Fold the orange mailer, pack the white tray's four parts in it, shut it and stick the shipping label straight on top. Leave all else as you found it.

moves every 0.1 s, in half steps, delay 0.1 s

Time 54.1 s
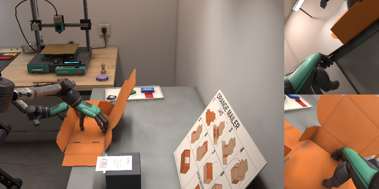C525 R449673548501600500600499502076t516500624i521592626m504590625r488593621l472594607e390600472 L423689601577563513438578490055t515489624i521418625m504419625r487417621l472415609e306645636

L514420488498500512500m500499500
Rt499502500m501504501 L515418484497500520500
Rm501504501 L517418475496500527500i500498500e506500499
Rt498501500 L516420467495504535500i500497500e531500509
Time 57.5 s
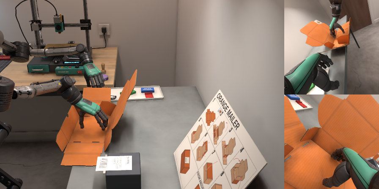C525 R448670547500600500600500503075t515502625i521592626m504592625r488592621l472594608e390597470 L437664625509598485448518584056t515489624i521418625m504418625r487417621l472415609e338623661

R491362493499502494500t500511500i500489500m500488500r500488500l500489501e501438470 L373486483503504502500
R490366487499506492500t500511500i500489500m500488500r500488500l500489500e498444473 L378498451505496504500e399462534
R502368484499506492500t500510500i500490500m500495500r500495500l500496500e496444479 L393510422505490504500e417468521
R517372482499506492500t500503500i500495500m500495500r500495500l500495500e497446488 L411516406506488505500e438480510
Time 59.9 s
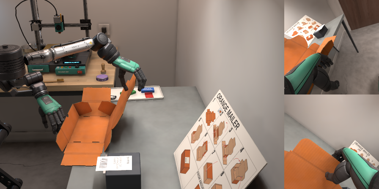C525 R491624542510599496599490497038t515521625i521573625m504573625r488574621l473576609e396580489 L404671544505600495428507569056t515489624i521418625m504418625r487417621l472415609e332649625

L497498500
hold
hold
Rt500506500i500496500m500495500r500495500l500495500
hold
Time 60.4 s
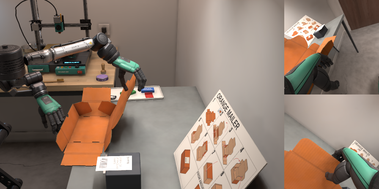C525 R491624542510599496599490497037t515521625i521573625m504573625r488574621l472576609e396580489 L403671544505600495428507569056t515489624i521418625m504418625r487417621l472415609e332649625

Rt500506500i500496500m500495500r500495500l500495500 L500500500
Rt500505500i500496500m500495500r500495500l500495500
Rt500505500i500496500m500495500r500496500l500495500
Rt500505500i500496500m500495500r500495500l500495500
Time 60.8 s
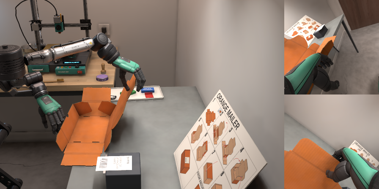C525 R491624542510599496599490497023t515528625i521567625m504566625r488567621l472568609e396580489 L403671544505600495428507569056t515489624i521418625m504418625r487417621l472415609e332649625

Rt500505500i500496500m500495500r500496500l500495500
Rt500505500i500496500m500495500r500495500l500495500
Rt500500499i500495500m500494500r500495500l501500500
Ri500495500m500494500r500495500l500501500
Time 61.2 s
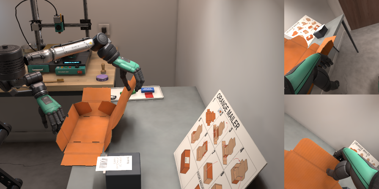C525 R491624542510599496599490497014t515532625i521563625m504561626r488562621l472564609e396580489 L403671544505600495428507569056t515489624i521418625m504418625r487417621l472415609e332649625

Ri500495500m500494500r500495500
Ri500495500m500494500r500495500
Rt500499500i500495500r500495500
Ri500498500m500499499r500495500l500499500
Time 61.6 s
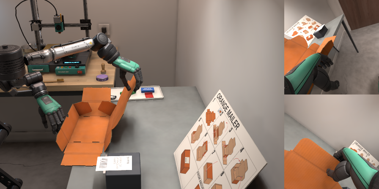C525 R491624542510599496599490497008t515531624i521556626m504552626r488555622l472565609e396580489 L403671544505600495428507569056t515489624i521418625m504418625r487417621l472415609e332649625

Rt501514496i500494497m501497498r500495500
Rt503529489i499488494m501493496l501498500
Rt505538481i499483491m501490495r501494497l501497499
Rt505534483i499487494r501491496
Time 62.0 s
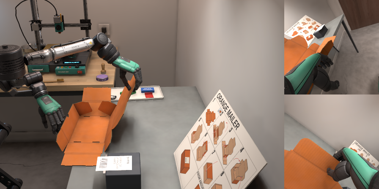C525 R491624542510599496599490497000t515535623i521551623m504550625r487552623l472563609e396580489 L403671544505600495428507569056t515489624i521418625m504418625r487417621l472415609e332649625

Ri500486494m501488494r501491495
Rt505532484i501485494
hold
Rt504532483r502493497
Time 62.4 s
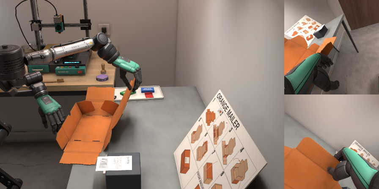C525 R491624542510599497599490497000t516537623i522550624m503549625r487550621l473561608e396580489 L403671544505600495428507569056t515489624i521418625m504418625r487417621l472415609e332649625

hold
hold
hold
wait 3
R487496500
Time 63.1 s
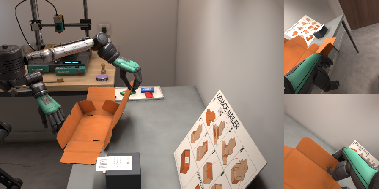C525 R491624541510599497599490497000t516537623i525550624m503549624r488549622l473561608e396580489 L403671544505600495428507569056t515489624i521418625m504418625r487417621l472415609e332649625

R459484500e495484458
R433476500i494486492m502489493r501493496
R420474500
R418480501
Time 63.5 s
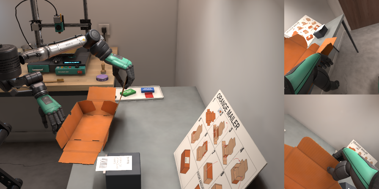C525 R480620542511599496599489498000t516537623i522550624m505549624r487548621l473561608e394577479 L403671544505600495428507569056t515489624i521418625m504418625r487417621l472415609e332649625

R418484501
R432490502
R462496500
hold
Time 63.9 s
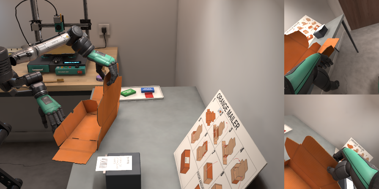C525 R467618542511599497599489497000t517538622i522551624m505548624r488546620l473561608e392576471 L403671544505600495428507569056t515489624i521418625m504418625r487417621l472415609e332649625

hold
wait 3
R499498502
hold
hold
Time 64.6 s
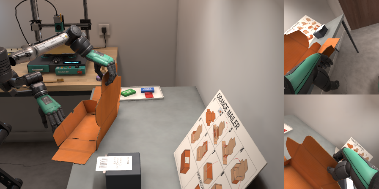C525 R467618542511599497599489497000t517538622i522551624m505548624r488546620l473561608e392576471 L403671544505600495428507569056t515489624i521418625m504418625r487417621l472415609e332649625

R499500502t502532484r501497499
Re500490503
hold
hold
R503500500500498500500
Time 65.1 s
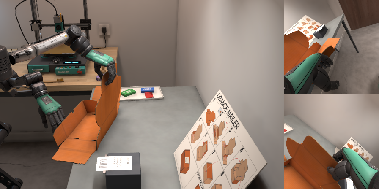C525 R466618542510599496599489497000t517538623i522551624m505548624r488546620l473561608e392575471 L403671544505600495428507569056t515489624i521418625m504418625r487418621l472415609e332649625

R504500501500492500500
R506500502500488500500
R506498502500486500500
R506498502500484500500
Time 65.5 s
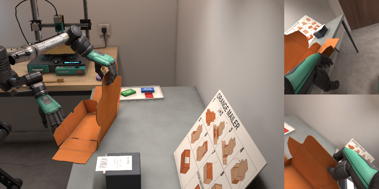C525 R467618543511599497599489503000t517538623i522552624m505548624r488545620l473561608e392576470 L403671544505600495428507569056t515489624i521418625m504418625r487417621l472415609e332649625

R504498501500482500500
R504500501500484500500t500531483m500489493
R504500501500484500500
R503500502500488500500
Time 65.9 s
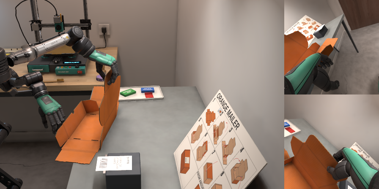C525 R469618543511599498598490514000t517539623i522552624m504547623r488544619l473561608e391576468 L403671544505600495428507569056t515489624i521418625m504418625r487417621l472415609e332649625

R503498502500490500500
hold
Ri498482491r500499500
hold
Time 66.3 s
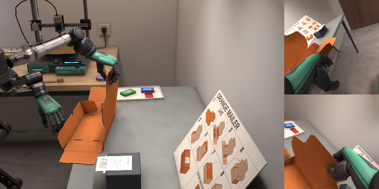C525 R469618543511599499597490520000t517539623i522552624m504547623r488544619l473561608e391577468 L403671544505600495428507569056t515489624i521418625m504418625r487417621l472415609e332649625

hold
R494500501
R489500501
R488502503
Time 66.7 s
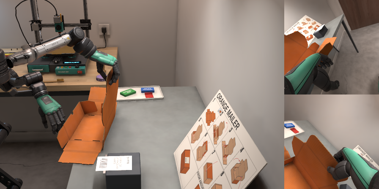C525 R469618543511599499597490520000t516539623i519552624m504547623r488544620l473561608e391577468 L403671544505600495428507569056t515489624i521418625m504418625r487417621l472415609e332649625

R489502501
R494504501
R497508500
Rt500530484m502489493
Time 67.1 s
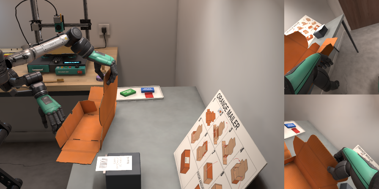C525 R467618544511599499597489520000t516539622i519552624m504547623r488544620l473561608e391577467 L403671544505600495428507569056t515489624i521418625m504418625r487417621l472415609e332649625

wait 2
R498508499
R494510501
R492510501
R492510501
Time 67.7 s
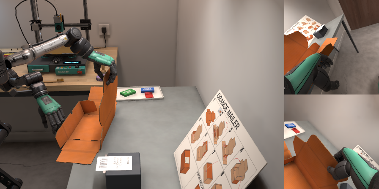C525 R466618544511599499597489520000t516539622i519552624m504547623r488544620l473561608e391577467 L403671544505600495428507569056t515489624i521418625m504418625r487417621l472415609e332649625

R494510501t499530484
R497512500
hold
R498512499499500502500
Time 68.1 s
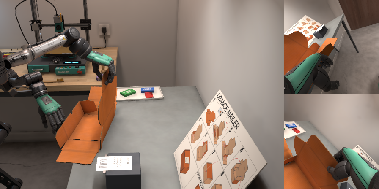C525 R465618544512599499597489520000t516539622i519552624m504547623r488544620l473561608e391577466 L403671544505600495428507569056t515489624i521418625m504418625r487417621l472415609e332649625

hold
R500512500
hold
Rt498530484r500500501 L492500527500506500500
L476498578499516502500
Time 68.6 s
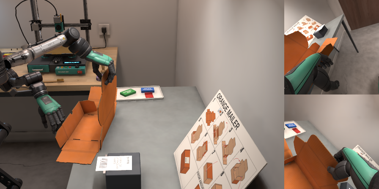C525 R465618544512599499597489520000t516539622i519552624m504547623r488544620l473561608e391577466 L403671544505600495428507569056t515489624i521418625m504418625r487417621l472415609e331648627

L475496621499522502500
L494490639498522499500
L514486639497518498500
L525484638497516500500e477424597
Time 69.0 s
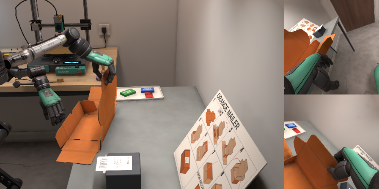C525 R465618544512599499597489520000t516539622i519552624m504547623r488544621l473561608e391577466 L400670568506600494439508579056t515489624i521418625m504418625r487417621l472415609e324636651

L528484638497514500500
L528484638497514500500
L529482636496514499500
L534482634496514499500e490448535
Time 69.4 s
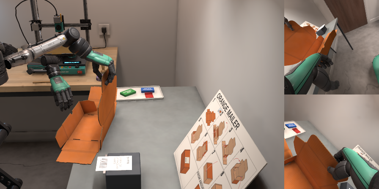C525 R465618544512599499597489520000t516539622i519552624m504547623r488544621l473561608e391577466 L405667596506599491447510584056t515489624i521418625m504418625r487417621l472415609e320620666

L546484629496514499500e506476515
L563488620496514499500
Rt497530484r500500499 L584490606494514498500
L603492590494516498500
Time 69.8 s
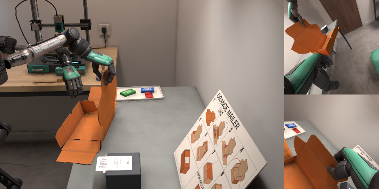C525 R465618544512599499597489520000t516539622i519552624m504547623r488544621l473561608e391577466 L413664619506599488454513588056t515489624i521418625m504418625r487417621l472415609e322618667

L609494562496514499500
Rr500498499 L612496530498508499500
L605498500500504500500
L598498476
